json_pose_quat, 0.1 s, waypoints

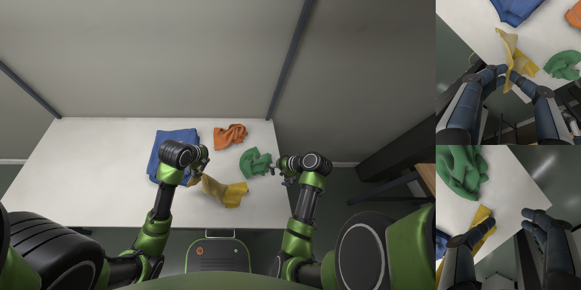R 417 -281 1028, 0 0 -100, -66 -76 0, 44, tips 0 -31 145, 12 30 147, -12 30 147. L 408 73 1123, 0 0 -100, 72 -69 0, 1, tips 0 8 145, 12 -9 147, -12 -10 147. Base. Head 0 57. Camera 102 -1 1795, 54 0 -84, 0 -100 0
{"right": {"position": [0.417, -0.281, 1.028], "rotation": [0.002, 0.937, -0.350, 0.000], "gripper": 0.044, "thumb": [0.000, -0.031, 0.145], "index": [0.012, 0.030, 0.147], "middle": [-0.012, 0.030, 0.147]}, "left": {"position": [0.408, 0.073, 1.123], "rotation": [0.000, 0.921, 0.391, 0.000], "gripper": 0.001, "thumb": [0.000, 0.008, 0.145], "index": [0.012, -0.009, 0.147], "middle": [-0.012, -0.010, 0.147]}, "base": [0.000, 0.000, 0.000], "head": [0.001, 1.000]}

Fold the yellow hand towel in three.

{"right": {"position": [0.425, -0.257, 1.011], "rotation": [-0.001, 0.968, -0.251, -0.002], "index": [0.012, 0.029, 0.146]}, "left": {"position": [0.392, 0.088, 1.075], "rotation": [0.002, 0.925, 0.379, 0.001], "gripper": 0.000, "thumb": [0.000, -0.022, 0.127], "index": [0.012, 0.014, 0.135], "middle": [-0.012, 0.015, 0.134]}, "head": [-0.008, 1.002]}
